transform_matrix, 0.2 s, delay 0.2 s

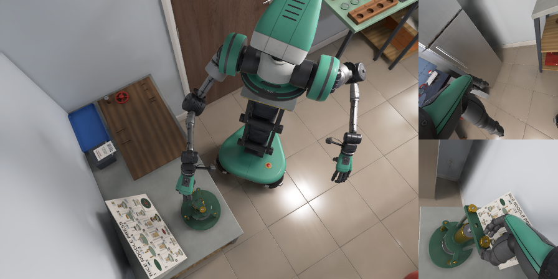R 616 -203 282, -1 -2 -100, 100 9 -1, 34, tips 15 22 124, 24 70 125, 6 71 125, -10 40 62, -21 39 57. L 226 441 121, -1 -1 -100, -98 -18 2, 96, tips 15 12 123, 21 -101 126, 4 -106 126, -13 -107 122, -28 -104 102. Base. Camera 837 48 1609, -35 -18 -92, -35 94 -5
right matrix: -0.093 0.996 -0.007 0.616 0.996 0.092 -0.018 -0.203 -0.017 -0.008 -1.000 0.282; gripper: 0.034; thumb: 0.015 0.022 0.124; index: 0.024 0.070 0.125; middle: 0.006 0.071 0.125; ring: -0.010 0.040 0.062; little: -0.021 0.039 0.057
left matrix: 0.180 -0.984 -0.014 0.226 -0.984 -0.179 -0.007 0.441 0.005 0.015 -1.000 0.121; gripper: 0.096; thumb: 0.015 0.012 0.123; index: 0.021 -0.101 0.126; middle: 0.004 -0.106 0.126; ring: -0.013 -0.107 0.122; little: -0.028 -0.104 0.102
base: 0.000 0.000 0.000

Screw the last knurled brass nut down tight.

right matrix: -0.768 0.641 0.001 0.616 0.641 0.768 -0.005 -0.205 -0.005 -0.003 -1.000 0.280; gripper: 0.033; thumb: 0.015 0.023 0.124; ring: -0.010 0.040 0.065; little: -0.021 0.039 0.059
left matrix: 0.180 -0.984 -0.014 0.226 -0.984 -0.180 -0.007 0.441 0.004 0.015 -1.000 0.121; index: 0.021 -0.105 0.125
